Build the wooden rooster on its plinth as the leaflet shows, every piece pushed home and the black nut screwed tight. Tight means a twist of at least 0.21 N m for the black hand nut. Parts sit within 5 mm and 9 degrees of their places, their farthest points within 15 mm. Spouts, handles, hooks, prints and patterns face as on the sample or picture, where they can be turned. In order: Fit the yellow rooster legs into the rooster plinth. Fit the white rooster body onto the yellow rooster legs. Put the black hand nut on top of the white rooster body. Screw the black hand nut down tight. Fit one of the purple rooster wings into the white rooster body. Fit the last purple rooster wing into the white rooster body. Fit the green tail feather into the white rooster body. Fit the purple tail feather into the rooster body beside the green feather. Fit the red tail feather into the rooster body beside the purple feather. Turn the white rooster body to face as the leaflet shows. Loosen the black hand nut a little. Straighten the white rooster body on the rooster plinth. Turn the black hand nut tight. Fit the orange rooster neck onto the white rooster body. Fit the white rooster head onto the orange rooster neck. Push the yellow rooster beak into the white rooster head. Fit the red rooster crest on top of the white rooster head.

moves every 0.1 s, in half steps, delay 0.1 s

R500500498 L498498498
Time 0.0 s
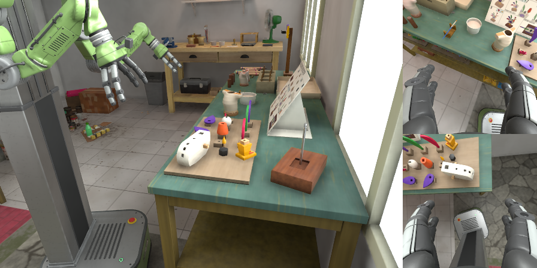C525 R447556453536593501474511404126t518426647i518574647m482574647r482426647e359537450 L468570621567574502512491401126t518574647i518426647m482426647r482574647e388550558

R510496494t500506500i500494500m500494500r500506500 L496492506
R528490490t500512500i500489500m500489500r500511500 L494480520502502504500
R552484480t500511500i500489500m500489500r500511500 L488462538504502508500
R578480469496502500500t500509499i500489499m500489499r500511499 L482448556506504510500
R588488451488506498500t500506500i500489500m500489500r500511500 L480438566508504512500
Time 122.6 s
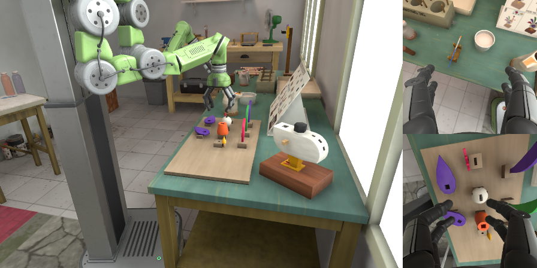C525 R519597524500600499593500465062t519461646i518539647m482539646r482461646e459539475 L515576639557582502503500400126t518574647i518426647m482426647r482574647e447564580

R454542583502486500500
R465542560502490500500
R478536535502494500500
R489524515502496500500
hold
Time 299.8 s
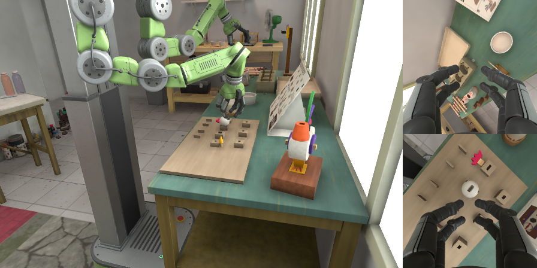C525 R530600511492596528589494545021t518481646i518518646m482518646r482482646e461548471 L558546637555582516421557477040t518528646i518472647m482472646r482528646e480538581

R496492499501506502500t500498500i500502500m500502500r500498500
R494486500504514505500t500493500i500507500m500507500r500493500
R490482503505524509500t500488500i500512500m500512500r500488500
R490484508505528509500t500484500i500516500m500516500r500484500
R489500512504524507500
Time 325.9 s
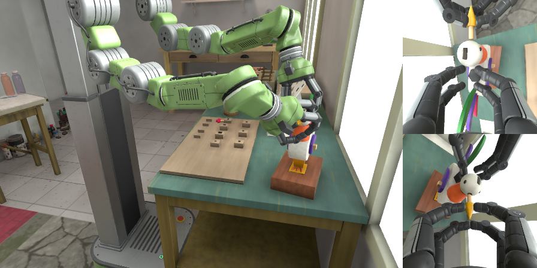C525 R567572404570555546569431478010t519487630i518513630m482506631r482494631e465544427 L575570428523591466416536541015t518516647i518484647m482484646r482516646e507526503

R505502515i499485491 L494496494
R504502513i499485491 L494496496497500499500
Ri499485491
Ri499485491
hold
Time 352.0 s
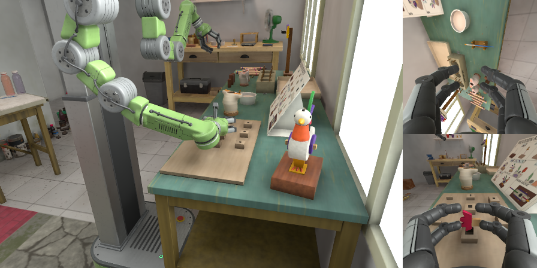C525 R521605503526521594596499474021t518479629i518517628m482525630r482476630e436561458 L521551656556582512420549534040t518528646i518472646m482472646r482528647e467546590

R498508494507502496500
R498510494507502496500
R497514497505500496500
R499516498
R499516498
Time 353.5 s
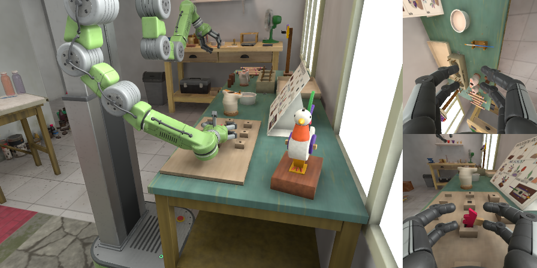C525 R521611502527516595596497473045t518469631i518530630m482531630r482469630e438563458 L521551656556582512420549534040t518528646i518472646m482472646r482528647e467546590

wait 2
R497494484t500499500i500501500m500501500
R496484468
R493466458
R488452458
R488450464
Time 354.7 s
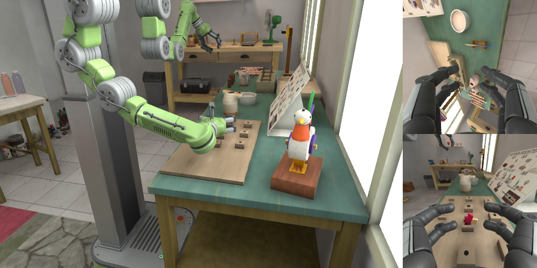C525 R519599491528516595596497473048t518468630i518531630m482532630r482469631e435560457 L521551656556582512420549534040t518528646i518472646m482472646r482528647e467546590

Rt500499502i500502502m500502502r500497501
Rt500490510i500511510m500511510r500489509
Rt500479515i500526516m500526516r500474516
Rt500464513i500532514m500531514r500468514
Rt500472507i500527507m500526507r500473507
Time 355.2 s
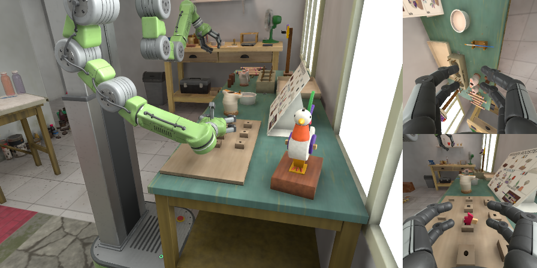C525 R519599491527516595596497473069t518458640i518543640m482543640r482457640e435560457 L521551656556582512420549534040t518528646i518472646m482472646r482528647e467546590

Rt500481501i500519501m500518501r500481501
Rt500492499
hold
hold
hold
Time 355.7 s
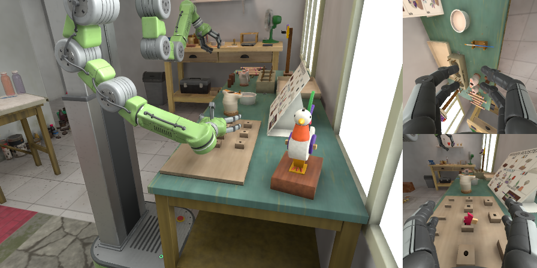C525 R519599491527516595596497473126t518427647i518574647m482574646r482426647e435560457 L521551656556582512420549534040t518528646i518472646m482472646r482528647e467546590

R496498499495498497500t500511500i500494500m500494500r500506500
R494498502487496494500t500513500i500488500m500488500r500512500
R493496504479494488500t500512500i500488500m500488500r500511500
R492494507472494484500t500507500i500489500m500489500r500510500
R490494508467492483500t500506500i500489500m500489500r500511500
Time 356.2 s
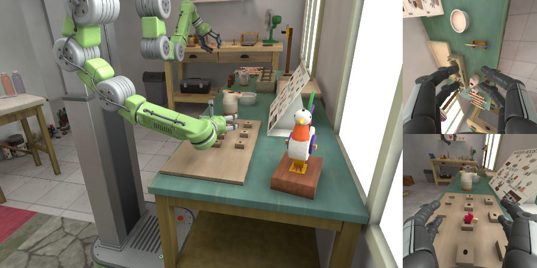C525 R518599492526522594597490476109t518438647i518564647m482563647r482436647e434559458 L521551656556582512420549534040t518528646i518472646m482472646r482528647e467546590

R488494508467492481500i500489500m500488500r500511500
R490496508467492481500t500505500i500489500m500489500r500511500
R490496508467490481500t500506500i500489500m500488500r500511500
R490494508467490481500t500507500i500489500m500488500r500511500
R488496508467492481500t500508500i500489500m500488500r500511500
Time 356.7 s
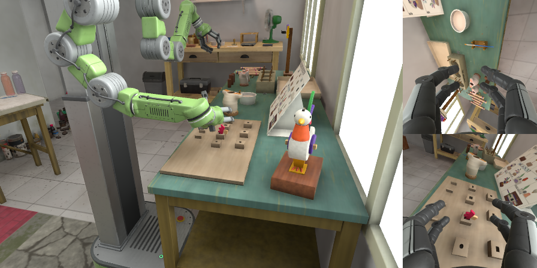C525 R516599494525546585594469489085t518447647i518548647m482547647r482451647e427557460 L521551656556582512420549534040t518528646i518472646m482472646r482528647e467546590

R488496508467492481500t500508500i500488500m500488500r500511500
R489494510467492481500t500509500i500488500m500488500r500512500
R489496510467492483500t500508500i500488500m500488500r500512500
R488496508465492484500t500510500i500488500m500488500r500513500
R490496508465490482500t500512500i500494500m500494500r500511500
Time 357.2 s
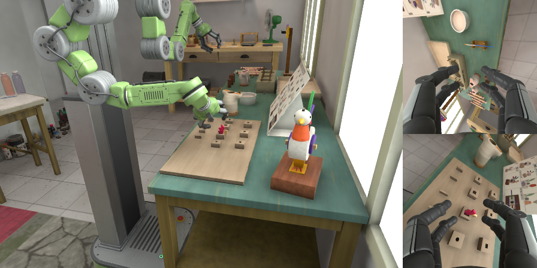C525 R513598496528565570588454508056t518460647i518531647m482530647r482468647e419555461 L521551656556582512420549534040t518528646i518472646m482472646r482528647e467546590

R489496510467490481500t500512500i500494500m500495500r500506500
R489496510467492481500t500513500i500496500r500504500
R489496510467492483500t500502499i500493498m500494498r500506498
R488498508467492483500t500504498i500489497m500490497r500510497
R488498508467492481500t500501500i500499500m500499500r500501500
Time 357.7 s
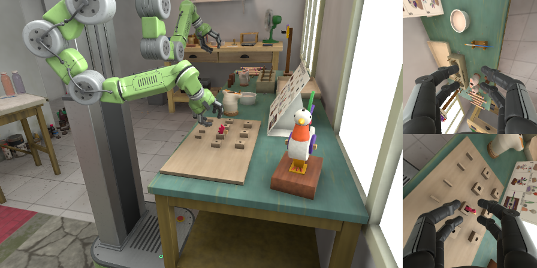C525 R511598498535579550579446530030t518476647i518522647m482521647r482479647e413554458 L521551656556582512420549534040t518528646i518472646m482472646r482528647e467546590

R488498508467492481500t500506500i500497500m500498500r500503500
R489498510467490481500t500507499i500496499m500497499r500504499
R489498510467490481500t500502501i500504501m500504501r500496501
R489498510467492481500t500499501i500505501
R489498510467492481500
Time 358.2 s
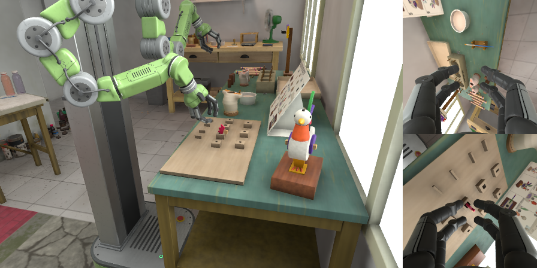C525 R508598501545585528566447553018t518482646i518515645m482515645r482485645e410554452 L521551656556582512420549534040t518528646i518472646m482472646r482528647e467546590

R488500508467492483500
R488500508467492483500r500499500
R488500508465492482500
R489498510465492482500
R489498510467492481500
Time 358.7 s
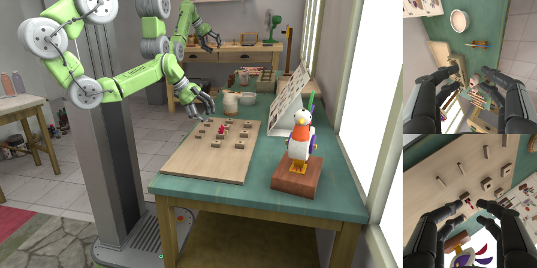C525 R506597503558582506554457573026t518479647i518521646m482521647r482479647e414554446 L521551656556582512420549534040t518528646i518472646m482472646r482528647e467546590

R489500510467492481500
R488502508467492481500
R490500508467492483500
R490502508467490483500
R492502507465490482500
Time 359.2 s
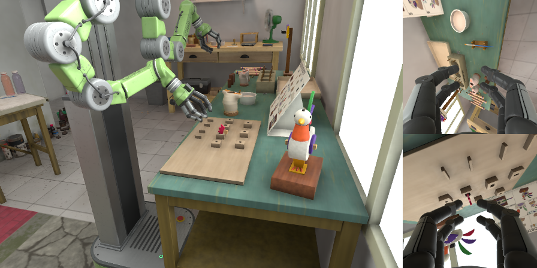C525 R504597505570570487542474587026t518479647i518521646m482521647r482479647e420556447 L521551656556582512420549534040t518528646i518472646m482472646r482528647e467546590

R492504507465492482500
R497506505467492483500
R503508503470492485500
R512512498477494487500
R517514494487496492500
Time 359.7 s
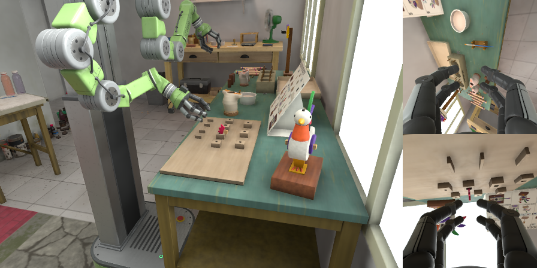C525 R503598507581552475532496595026t518479647i518521646m482521647r482479647e425559451 L521551656556582512420549534040t518528646i518472646m482472646r482528647e467546590

R515510493494498496500
R505504496
R499500498500500500500
hold
R499500498
R510506497
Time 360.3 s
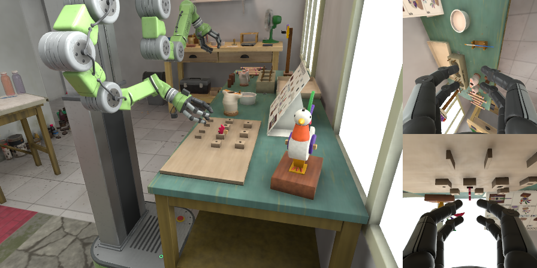C525 R506599506584547473530501595026t518479647i518521646m482521647r482479647e425560452 L521551656556582512420549534040t518528646i518472646m482472646r482528647e467546590

R523514493503498501500
R535520486
R543524484
R547528483500498500500
R547528483t500504500i500498500m500497500r500503500
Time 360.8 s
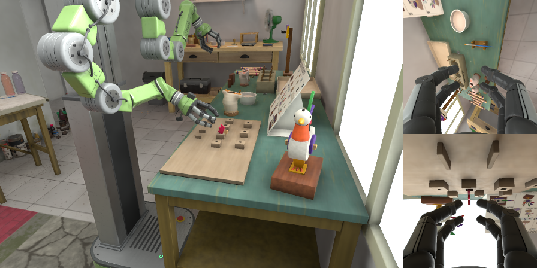C525 R513604504584548474530500595026t518479647i518521646m482521647r482479647e425561453 L521551656556582512420549534040t518528646i518472646m482472646r482528647e467546590

R539522485t500506500i500495500m500495500r500505500
R528514489r500505500
R513508494t500506500i500495500m500495500r500505500
Rt500506500i500495500m500495500r500505500
Rt500506500i500495500m500495500r500505500
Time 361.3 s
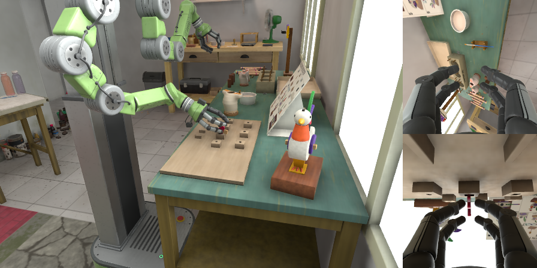C525 R522609501584548474529501596015t518485647i518516647m482516647r482484647e425563456 L521551656556582512420549534040t518528646i518472646m482472646r482528647e467546590

Rt500506500i500495500m500495500r500506500
Rt500506500i500495500m500495500r500506500
Ri500495500m500495500r500506500
Rt500500499i500500499m500495500r500506500
Rt500502499i500497499m500497500r500502500
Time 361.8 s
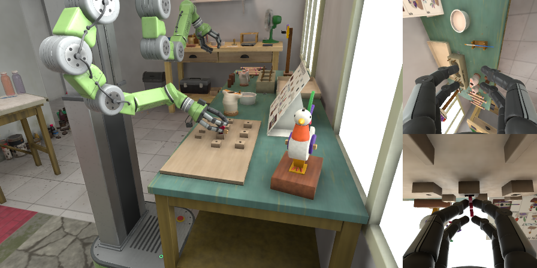C525 R522609501584548474529500596003t518493648i518512647m482509647r482492647e425563456 L521551656556582512420549534040t518528646i518472646m482472646r482528647e467546590

Rt500516492i500479490m500482490r500518490
Rt500529483i500462476m500466476r500535475
Rt500536474i500453462m500457462r500544461
Rm500458464r500543463
R499490498t501533476r500542464
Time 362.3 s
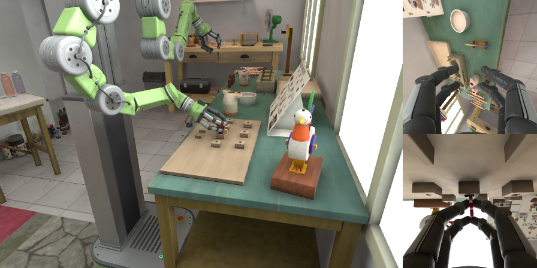C525 R522609501584548474529500596000t518495646i518510646m482505645r482496645e425563456 L521551656556582512420549534040t518528646i518472646m482472646r482528647e467546590

R499472498m500459466
R503456491499498504500
R513446477497492511500
R523446461493486517500
R530454450490480522500
